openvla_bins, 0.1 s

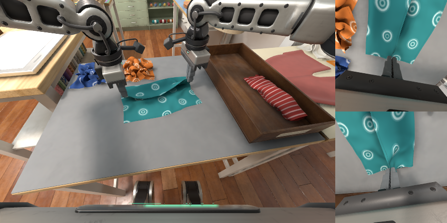R 86 -132 469, 0 59 81, -31 -77 56, 2. L -153 -67 417, -1 58 81, 32 77 -55, 2. Base. Head 0 53. Camera 351, 0 -61 -80

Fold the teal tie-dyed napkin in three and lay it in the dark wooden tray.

128 128 130 129 128 128 12 128 128 130 129 128 128 13 128 128 128 128 128
